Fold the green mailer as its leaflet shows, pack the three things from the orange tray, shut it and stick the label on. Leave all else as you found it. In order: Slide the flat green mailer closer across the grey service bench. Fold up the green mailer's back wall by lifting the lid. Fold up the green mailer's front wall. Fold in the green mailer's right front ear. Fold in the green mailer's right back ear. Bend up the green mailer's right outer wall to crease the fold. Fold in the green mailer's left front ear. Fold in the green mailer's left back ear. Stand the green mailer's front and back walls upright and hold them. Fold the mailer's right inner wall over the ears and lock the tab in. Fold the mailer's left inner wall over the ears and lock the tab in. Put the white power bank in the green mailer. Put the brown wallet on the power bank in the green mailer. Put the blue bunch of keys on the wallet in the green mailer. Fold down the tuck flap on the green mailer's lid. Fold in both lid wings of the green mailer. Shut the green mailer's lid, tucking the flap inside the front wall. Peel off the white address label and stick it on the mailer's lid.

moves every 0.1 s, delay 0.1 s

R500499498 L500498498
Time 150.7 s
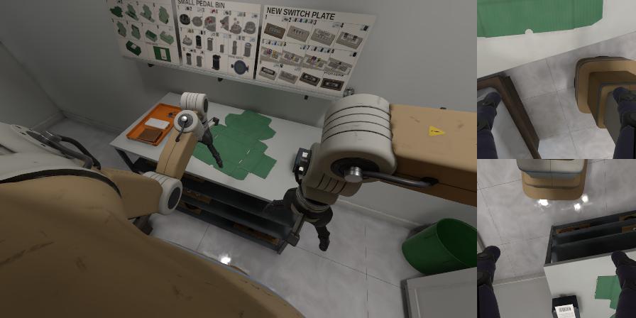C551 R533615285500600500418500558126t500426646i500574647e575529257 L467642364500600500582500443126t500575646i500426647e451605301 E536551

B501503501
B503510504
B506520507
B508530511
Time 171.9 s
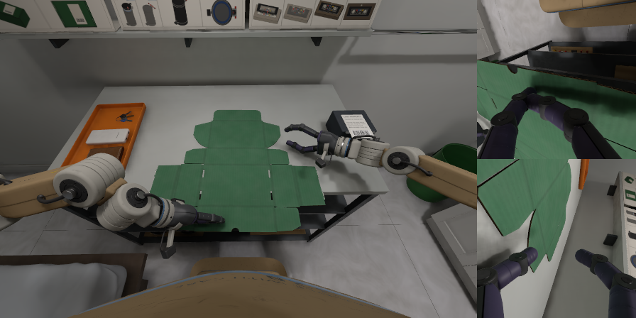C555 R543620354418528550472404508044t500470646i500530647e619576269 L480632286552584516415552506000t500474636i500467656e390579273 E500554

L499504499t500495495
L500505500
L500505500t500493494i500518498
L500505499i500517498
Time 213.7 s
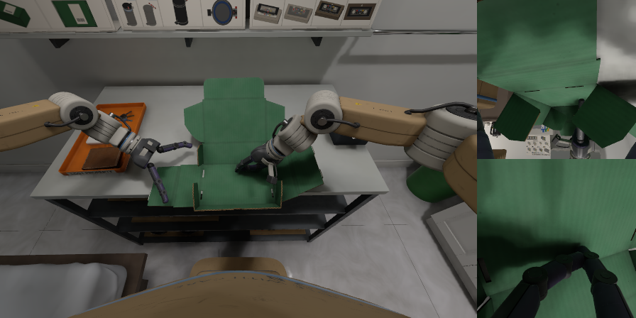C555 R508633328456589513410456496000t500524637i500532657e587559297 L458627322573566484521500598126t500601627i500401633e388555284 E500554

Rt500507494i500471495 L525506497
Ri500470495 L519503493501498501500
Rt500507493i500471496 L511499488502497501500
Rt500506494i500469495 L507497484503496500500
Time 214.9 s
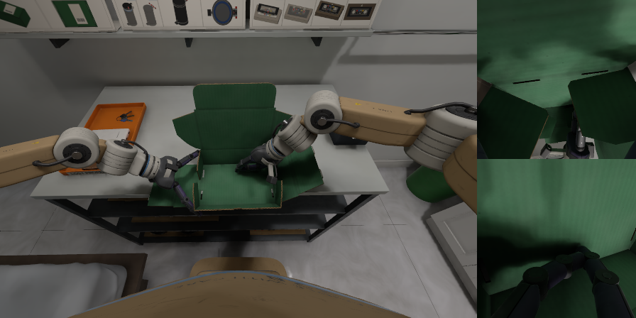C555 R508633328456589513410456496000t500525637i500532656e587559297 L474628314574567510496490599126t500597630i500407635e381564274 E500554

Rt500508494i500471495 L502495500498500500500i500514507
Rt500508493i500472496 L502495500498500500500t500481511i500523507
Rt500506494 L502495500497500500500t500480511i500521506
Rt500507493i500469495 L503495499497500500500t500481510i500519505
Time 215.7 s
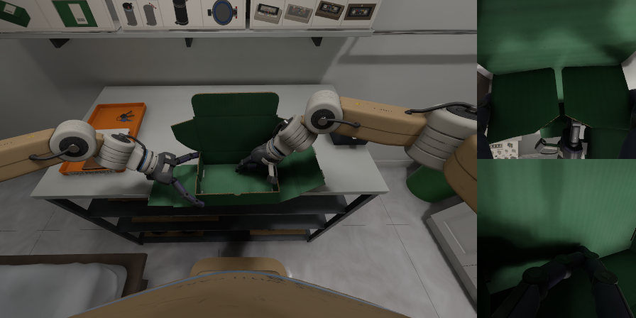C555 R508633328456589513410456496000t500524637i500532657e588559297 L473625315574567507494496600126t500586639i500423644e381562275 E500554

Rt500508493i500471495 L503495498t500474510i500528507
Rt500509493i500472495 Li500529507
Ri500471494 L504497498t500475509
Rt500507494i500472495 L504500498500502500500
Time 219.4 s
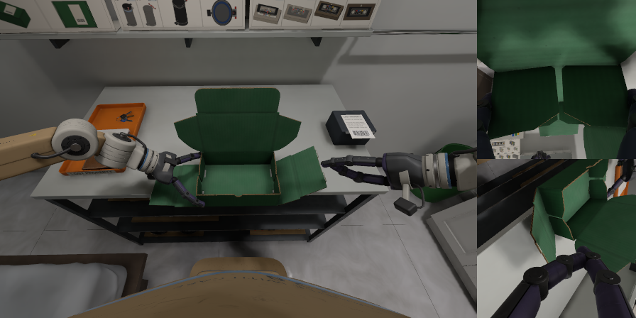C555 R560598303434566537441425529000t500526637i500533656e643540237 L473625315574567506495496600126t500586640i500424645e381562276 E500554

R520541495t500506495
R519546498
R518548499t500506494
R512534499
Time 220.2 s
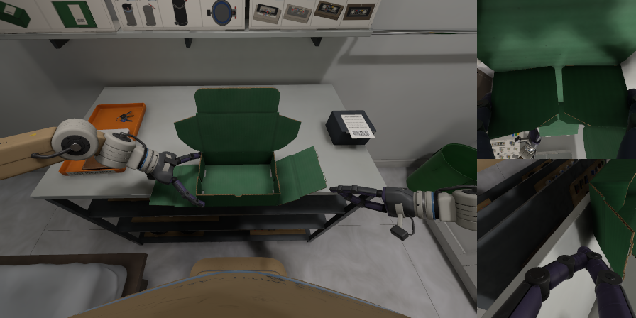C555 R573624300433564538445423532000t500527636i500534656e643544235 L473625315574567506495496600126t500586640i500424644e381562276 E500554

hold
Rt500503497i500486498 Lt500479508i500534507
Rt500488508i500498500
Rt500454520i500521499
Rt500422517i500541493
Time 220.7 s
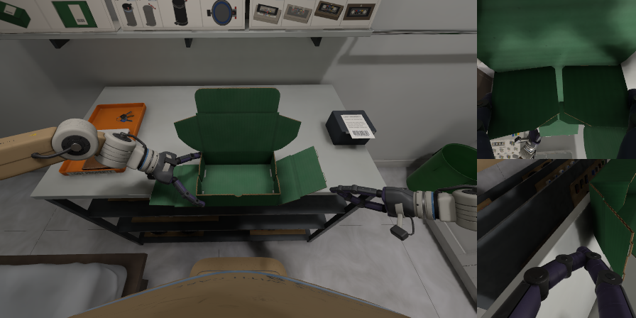C555 R573624300433564538444423532000t500525638i500533656e643544235 L473625315574567506496496600126t500586640i500424645e381562276 E500554

Rt500409499i500544489
Rt500438490i500528491
Ri500511495
Ri500503498
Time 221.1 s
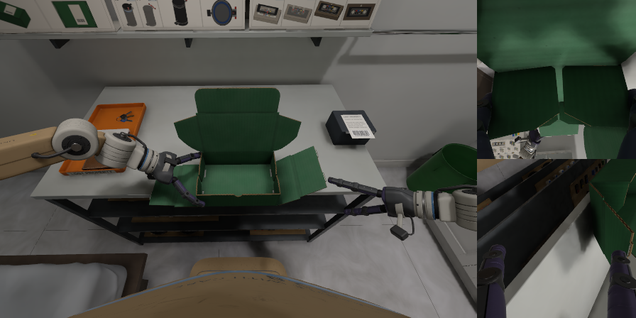C555 R573624300433564538444423532126t500426648i500576648e643544235 L474625315574567506496496600126t500586640i500424645e381562276 E500554

Rt500499500i500500499
R497501499t500502501i500497500
R490506498500501500500t500511503i500484504
R483510498t500506500i500495500
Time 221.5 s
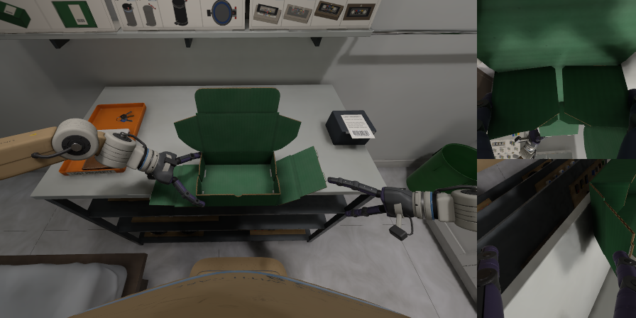C555 R573625300433564538444423532126t500424647i500574647e643544236 L474625315574567506496496600126t500586640i500424645e381562276 E500554

R479507500500500500500
R479499503500497499500t500499498i500502498
R478486508500492499500t500501499i500499499
R476477512500488500500t500503499i500497499 Lt500480508
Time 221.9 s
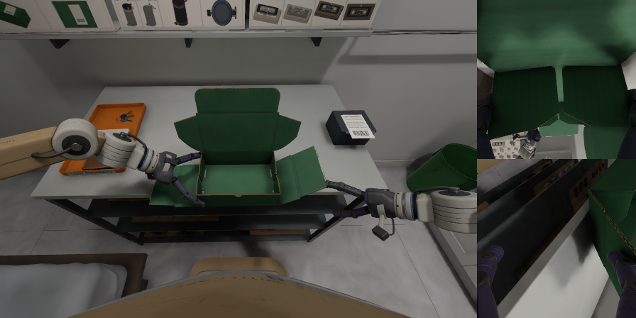C555 R565627300433564537444423531123t500430647i500569647e642549240 L474625315574567506496496600126t500586640i500424645e381562276 E500554

R474475515500486500500t500505499i500497499e493504529
R473477516500484500500t500505500i500497500
R471480517500483500500t500504500i500496500
R468484516500484500500t500503500i500496500
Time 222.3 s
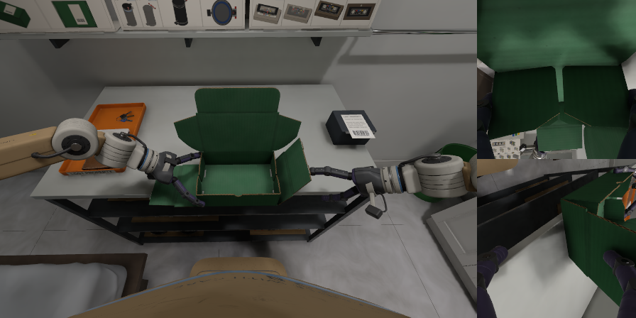C555 R553617307426564521438423518112t500435646i500563647e640550251 L474625315574567506496496600126t500586639i500424645e381562276 E500554

R468488515500485500500t500503500i500496499
R471491513500487499500t500508500i500496499
R479496509500490499500t500503500i500496500
R486501505500492500500t500508500i500495500
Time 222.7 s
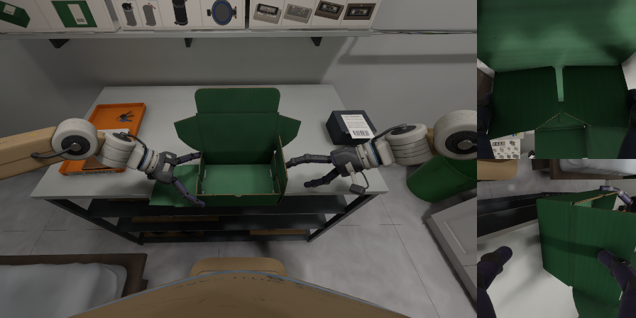C555 R541613312424564506436423505098t500442646i500556646e632553266 L474625315574567506496496600126t500586639i500424645e381562276 E500554

R490504503500494500500t500504501i500488501
R491504502500496500500t500515501i500473499
R492504501500497499500t500526499i500457493
R493505500t500529496i500458490
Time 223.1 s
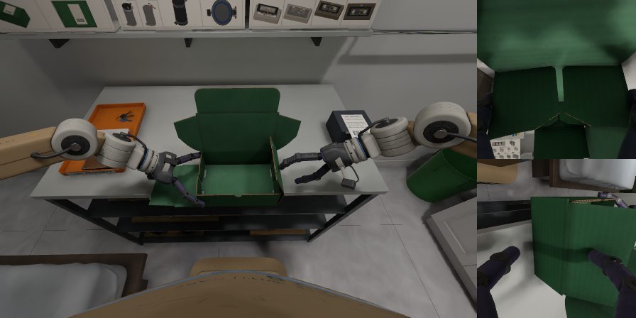C555 R537614314423564500436423500081t500449647i500546647e627555273 L474625315574567506496496600126t500586639i500425645e381562276 E500554

R492504500t500495499i500517501
R492503500t500487501i500533505
R492503499i500541504
R491503498t500501500i500528502
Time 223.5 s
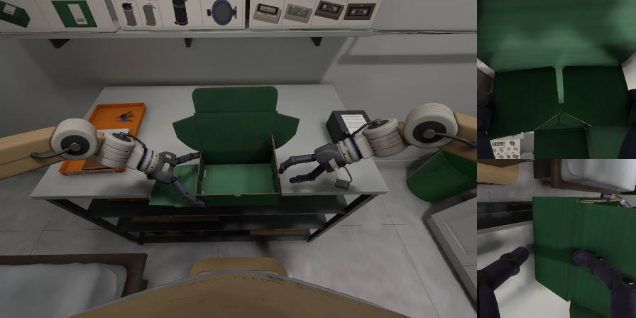C555 R535617314424564498436424499055t500457646i500529645e625556275 L473625315574567506496496600126t500586639i500425645e381562276 E500554

R489504498t500502499i500528501 L502503499500500500500
R487505498t500504500i500514503
R486505498501500499500i500516503 Lt500472511i500531508
R486505498501500498500i500508503
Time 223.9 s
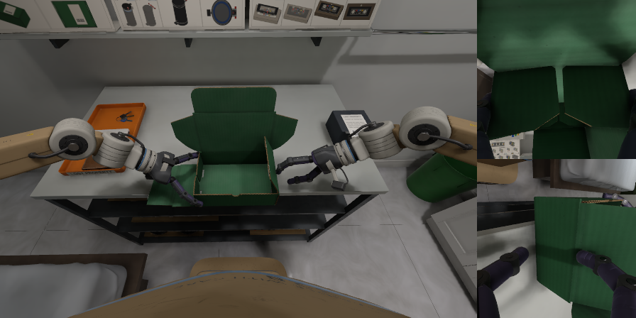C555 R534618314423564499436423499055t500459646i500531644e624557276 L472625315574567506495497600126t500586639i500424644e380561275 E500554

R487506498500500496500t500504500i500508504
R486508498500500495500t500505500i500505504
R486509498500500495500t500505500
R487511498500500495500t500505499i500498504
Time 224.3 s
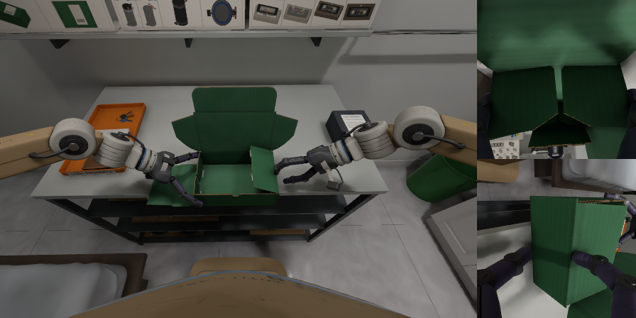C555 R531619315424565499435424498044t500464646i500525641e622558277 L472625316574567506495496600126t500585640i500423644e380562276 E500554

R487513498499500493500t500515496i500484500
R486515498499500489500t500518495i500480499
R485518498499501479500t500524491i500469493e471492528
R487522497499501469500t500514494i500476498e457483539
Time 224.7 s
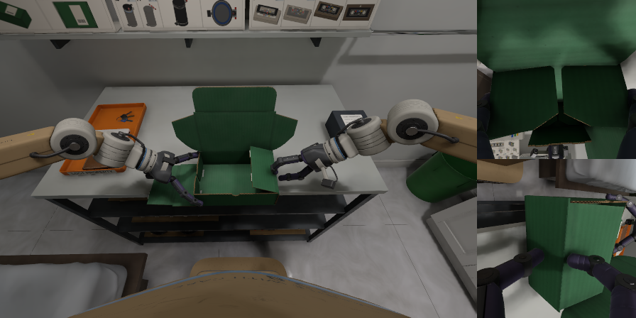C554 R529618315427569499431427497025t500478643i500519635e620557281 L472625316574567506495496600126t500585640i500423644e381562276 E500554

R502500500500500503500t500505498i500482504e504503496 L499500500500500500500
Rt500497503i500491508
R507505500t500491504i500508510
Rt500484506i500518509
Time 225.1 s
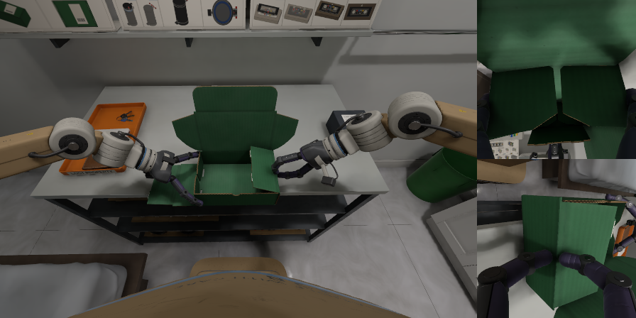C555 R528616315429571498430429497009t500486641i500511638e619555282 L472625316574567507495496600126t500584641i500422644e380561276 E500554

Ri500520510
Ri500522510
Ri500523510 L502500498
Rt500499500i500525509
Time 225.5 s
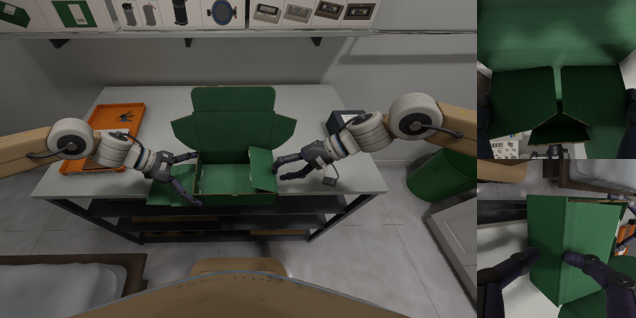C555 R529617315430571499429430497029t500472646i500517641e619555281 L471625316574567507494496600126t500584641i500422644e380561275 E500554

Ri500526509
Rt500503499i500510505 Lt500485506i500520506
R493503497500500500500t500510498i500495501 Lt500498501i500503501
R496501498499501501500t500519494i500466488 Lt500502499i500498499
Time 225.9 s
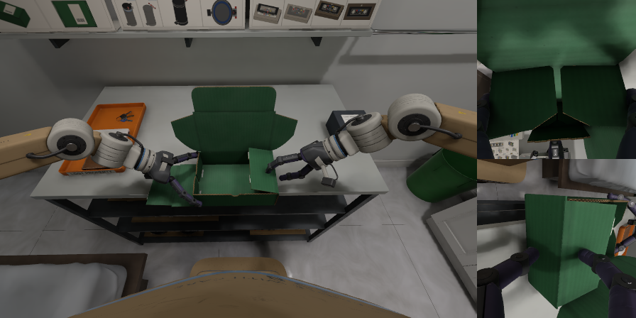C555 R528617315429571499429429497045t500472646i500533649e619555281 L472625316574567507495496600126t500584641i500422644e380561275 E500554

R499499498499501502500t500512496i500471491 Lt500502499
R501500499499500502500t500494502i500499500
R501502499500500502500t500490504
R501502499500501502500t500489504i500507502 Lt500499500
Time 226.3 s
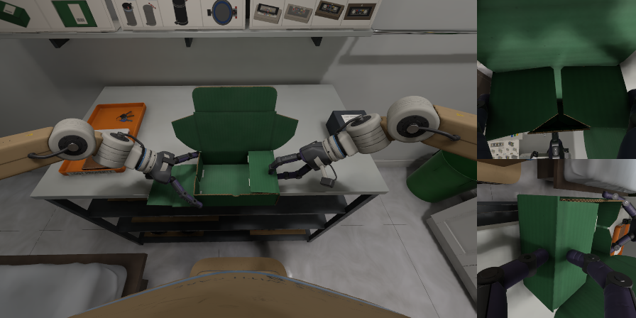C555 R527616315427568498432427498023t500480644i500520645e620556281 L472625316574567507495496600126t500587639i500419642e381561275 E500554

R499502499500501503500t500496501i500506501
Rt500500499i500503501
R499501499500500501500t500502499
R500500498 Lt500499501i500501501
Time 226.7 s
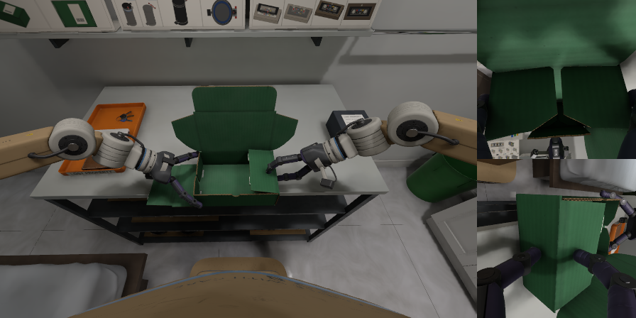C555 R527617315424565498435424498037t500474646i500527647e620557279 L472625316574567506495496600126t500587639i500419642e381561275 E500554

Ri500499500 Lt500498501i500502501
Ri500498500 Li500503501
Ri500497500
Ri500496500 Lt500497502
L500499498t500495503i500504502
Ri500495499 Lt500490505i500513505
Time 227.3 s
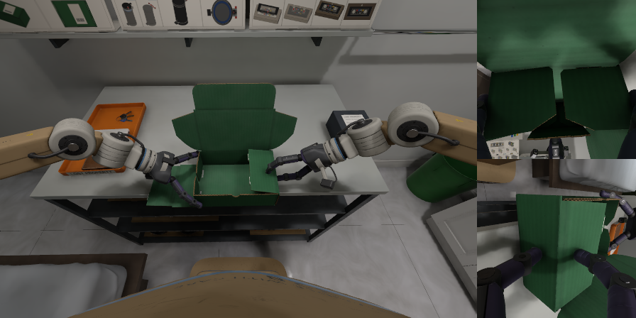C555 R527617315424565498435424499036t500475646i500528647e620558279 L472625315574567506495496600126t500587638i500419642e381561275 E500554

Ri500495499 L500499497t500484507i500523508
Ri500494499 Li500522507
Ri500494499 Li500519507
Lt500488505i500516506
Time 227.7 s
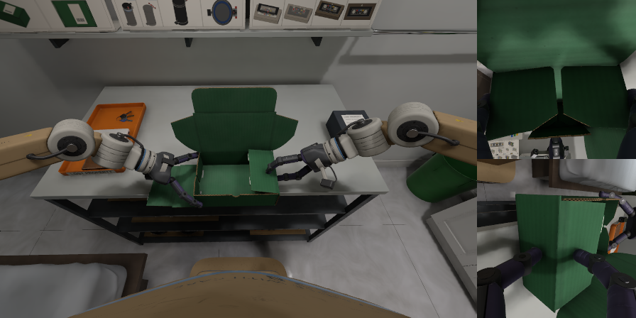C555 R527617315424565498435424498036t500475646i500527647e621558279 L472625315574567507495496600126t500585640i500422643e380561275 E500554

Ri500493499 L501499498t500490505i500514505
Lt500492504i500510504
R500501499499500499500t500499500 Lt500495502i500505502
R499503498499500496500i500494498 Lt500496502i500502501
R498505498500500494500t500498500 Lt500497501i500501500
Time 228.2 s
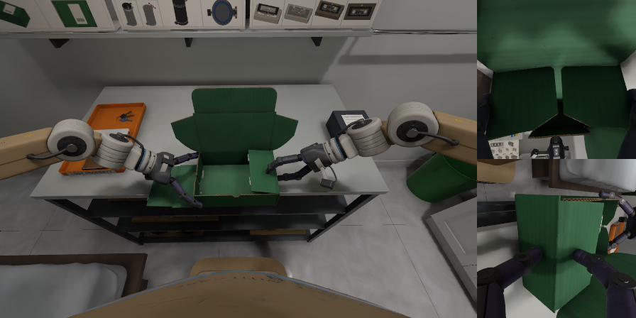C555 R527617315424565498435424499035t500475646i500526647e620558279 L472625315574567507495496600126t500585639i500421643e380561275 E500554

R497505498500500493500 Li500501501
R498506498500500493500 Lt500496502i500503502
R497508497500500493500i500495500 Lt500493504i500509504
R497510497500500493500 Lt500490505i500515505
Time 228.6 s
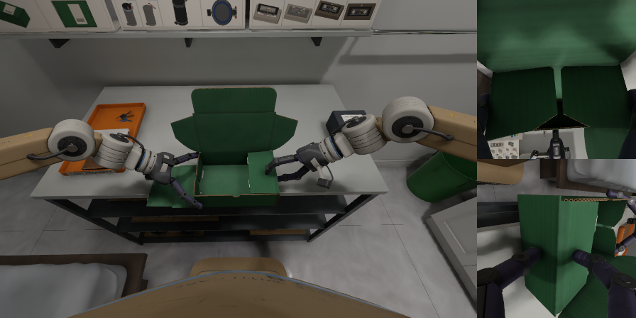C555 R526618315429570498430429499036t500473646i500526645e618556282 L472625315574567507495496600126t500585639i500420643e380561275 E500554

R498512497500500493500 Lt500492504i500511504
R500498499500500501500 L500499499t500495503i500504502
R501492500i500491500
hold
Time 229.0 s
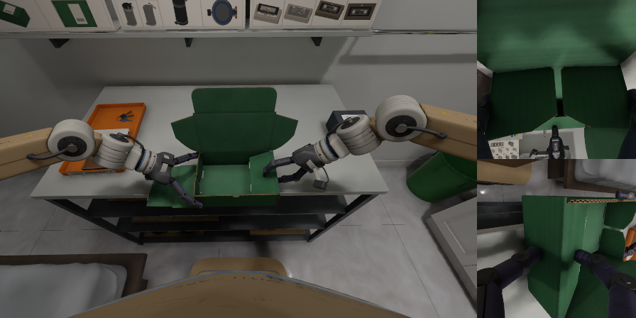C555 R526619314432573498427432498038t500472646i500527646e617556283 L472625315574567507495496600126t500585639i500421643e380561275 E500554

Rt500502500 L500499499
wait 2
Rt500503500i500495499 Lt500497502i500504502
Lt500499501i500501501
Lt500501499i500499499
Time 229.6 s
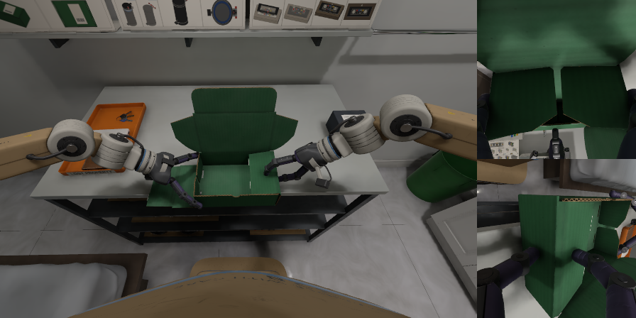C555 R526618314431572498428431498037t500472646i500525647e617556282 L472625315574567507495496600126t500585640i500420643e380561275 E500554

Lt500502498i500498498
Rt500503500i500495499 Li500499499
Rt500503499
Ri500496498 Lt500499501
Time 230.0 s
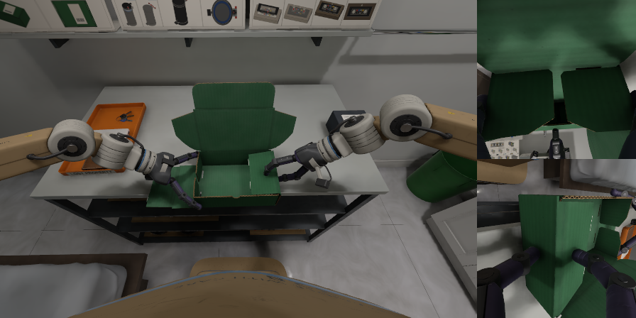C555 R526618314431572498428431498037t500472647i500526647e617556282 L472625315574567506495496600126t500589637i500417641e380561275 E500554

Rt500503499 Lt500495503i500505503
Lt500490505i500513505
Rt500504499 Lt500487506i500519507
Lt500491504i500513505
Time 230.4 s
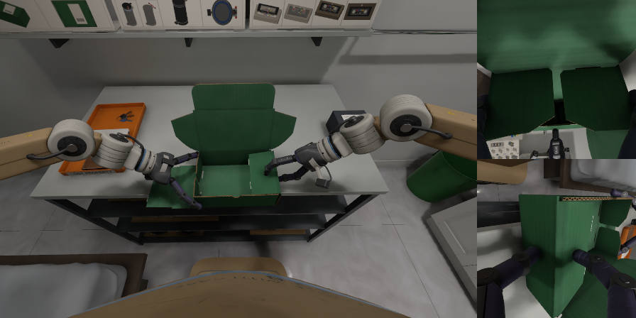C555 R526618314431572498428431498037t500473646i500526646e617556282 L472625315574567506495496600126t500586639i500420642e380561275 E500554

Lt500494503
Lt500495503i500508504
R499499499 Lt500498501i500503501
R499498499 Lt500500499i500501500
R498498499i500495500 Lt500502498i500498498
R498498499 Li500499499
hold
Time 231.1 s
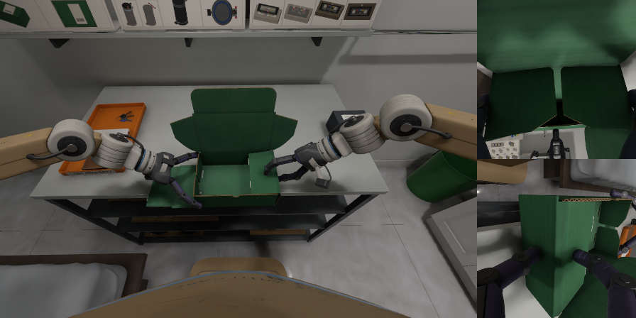C555 R526618315431572498428431498037t500473646i500526646e617556283 L472625315574567506495496600126t500586638i500419642e380561275 E500554

Ri500495499 Lt500499501
hold
Rt500504499 Lt500498502
Li500502501
Ri500496499 Lt500497502
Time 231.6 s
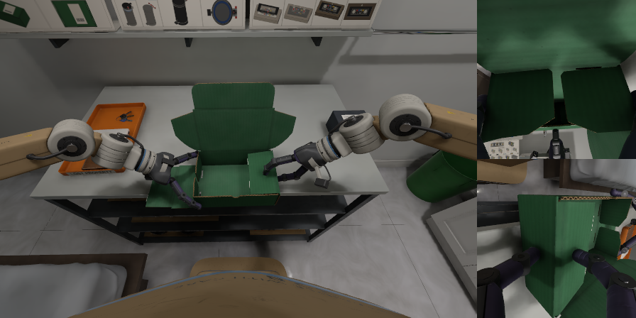C555 R525618314431572498428431498037t500473646i500526647e617556283 L472625315574567507495496600126t500589637i500418640e380561275 E500554

Lt500496502
R501499498 L501498499i500503502
hold
Lt500496501
L501499499i500504502
Li500505502
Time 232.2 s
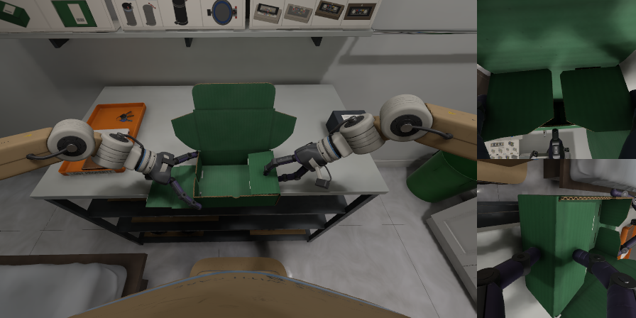C555 R526618314431572499428431498037t500473646i500526647e617556282 L472625315574567507495496600126t500587638i500417641e380561275 E500554

R500500499500500499500
R499502499500500498500
R499504499500499497500i500495498 Lt500498502i500505502
R499505499500499496500
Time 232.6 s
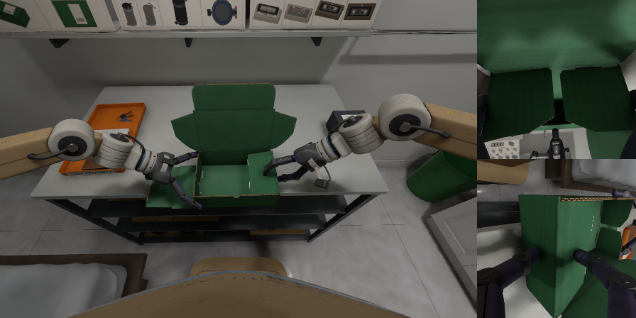C555 R525619314432573498427432498036t500475646i500527647e617556283 L472625315574567506495496600126t500586637i500418641e380561275 E500554

R498506498500500495500
R498507498500500495500t500500501
R497507498500499494500t500499501i500494499 Li500504502
R497506498500499492500
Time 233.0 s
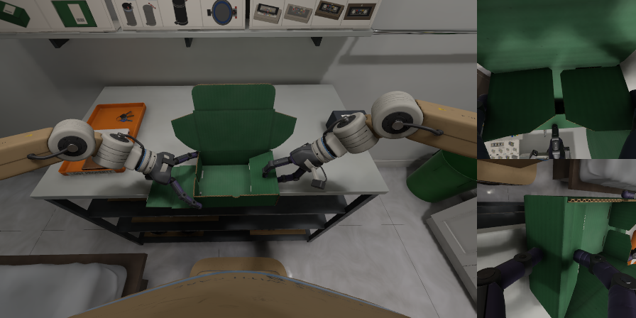C555 R525621314437578498422437497034t500476645i500526646e614556285 L472625315574567506495496600126t500587638i500419641e380561275 E500554

R496506498500500491500t500499501i500495500
R496506498500500491500t500498501
R497504498500500494500
Ri500497500
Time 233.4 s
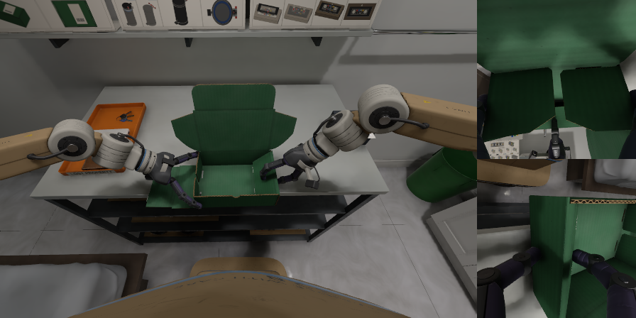C555 R524623314447585498416447497035t500474646i500525646e609554289 L472625315574567506495496600126t500587638i500419641e380561275 E500554

R500501499
Ri500498501
R499501498500500497500
R497503498500500485500
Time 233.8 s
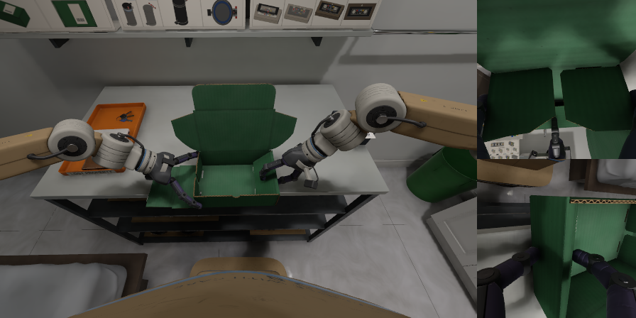C555 R524623314447585498415447497036t500473646i500525646e608554290 L472625315574567506495496600126t500587638i500419641e380561275 E500554

R495505498501500472500i500498500
R493505498501500466500e421467532
R493505499501500467500i500497499e417463522
R497505499501500475500t500502499e432472511 Lt500497501
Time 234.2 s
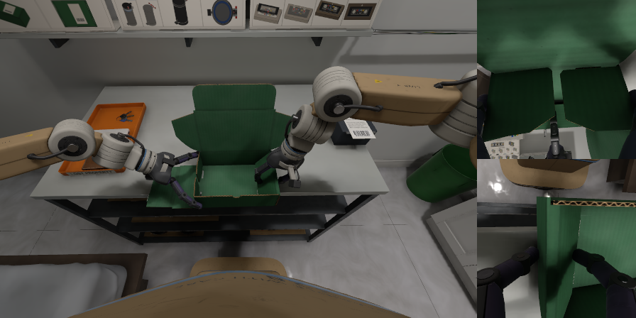C555 R523626314476597498403476497037t500472647i500526647e589546299 L472625315574567506495496600126t500587638i500419641e381561275 E500554

R500506499502500486500t500505498i500493498e459488504
R503505499t500512497i500486496e486495500
R504504499500500501500t500519494i500475491e501497500
R504501499500500503500t500528488i500464482e509499499 Li500505503
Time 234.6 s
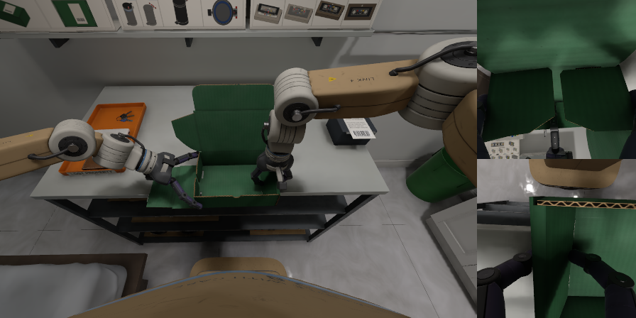C555 R524628314499600500400499496026t500477645i500519645e572538302 L473625315574567506495496600126t500586638i500419641e381562275 E500554

R504500499500500504500t500530485i500462477
R504500499500500505500t500531484i500461476
R504499499500500504500t500530485i500465479
R503497499500500504500i500474485
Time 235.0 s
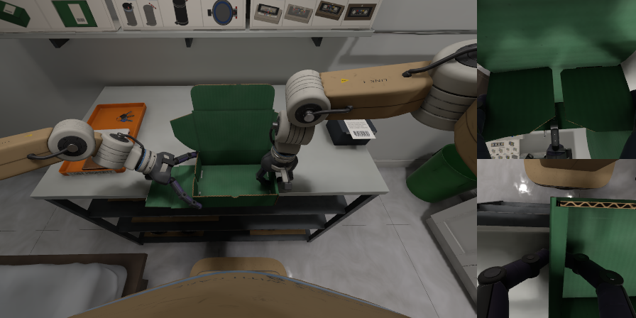C555 R525629314493600499400493497002t500487642i500505640e576539301 L472625315574567506495496600126t500587637i500418641e381561275 E500554

R503497499500500503500i500472484
R504498499500500503500i500471482 Li500506502
R504498499500500503500t500525486i500468480
Lt500497502
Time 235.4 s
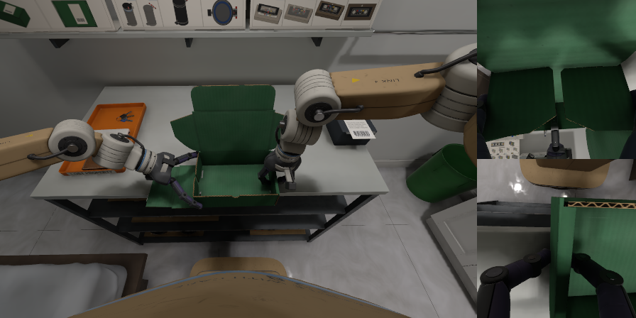C555 R526629314489599499401489497003t500488642i500508642e581539301 L473625315574567506495496600126t500587637i500419642e381562275 E500554

R502499499500500502500
hold
R502499499 Li500504501
Ri500467478 Li500503501
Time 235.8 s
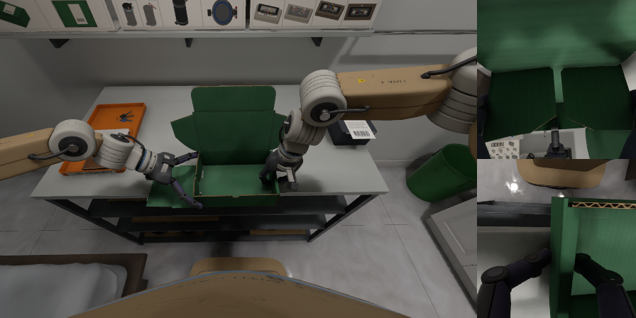C555 R526629314487599499401487497003t500489643i500508643e583540301 L473626315574567506495496600126t500587638i500420642e381562275 E500554

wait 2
L500497499t500503498i500495497
L500497500t500507495i500489494
L500497501t500510492i500484491
L499496501t500508494i500488493
